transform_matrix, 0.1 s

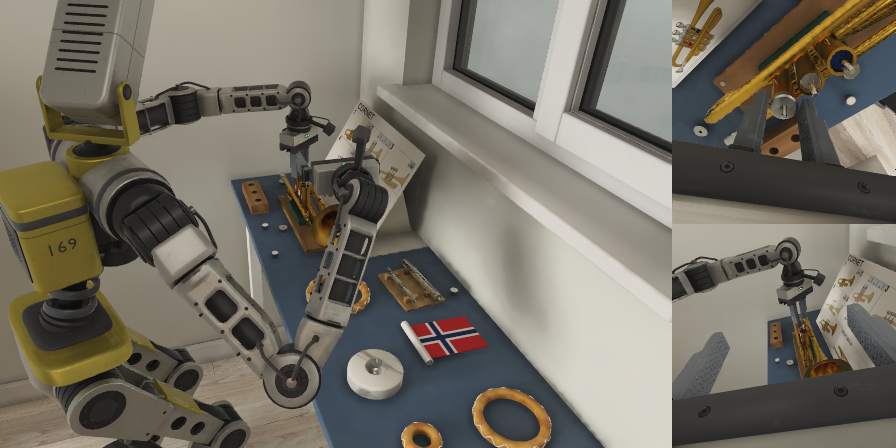R 397 -206 348, 42 91 -7, 91 -42 2, 110. L 575 139 136, 0 0 -100, -95 -31 0, 28. Base. Camera -200 -924 763, 56 65 -52, 77 -64 2
right matrix: 0.012 0.909 0.417 0.397 0.075 -0.417 0.906 -0.206 0.997 0.021 -0.074 0.348; gripper: 0.110
left matrix: 0.307 -0.952 -0.001 0.575 -0.952 -0.307 0.002 0.139 -0.002 0.001 -1.000 0.136; gripper: 0.028
base: 0.000 0.000 0.000

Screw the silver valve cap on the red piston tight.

right matrix: 0.012 0.909 0.417 0.398 0.075 -0.417 0.906 -0.206 0.997 0.021 -0.074 0.348
left matrix: 0.713 -0.702 -0.002 0.575 -0.702 -0.713 0.001 0.140 -0.002 0.001 -1.000 0.136
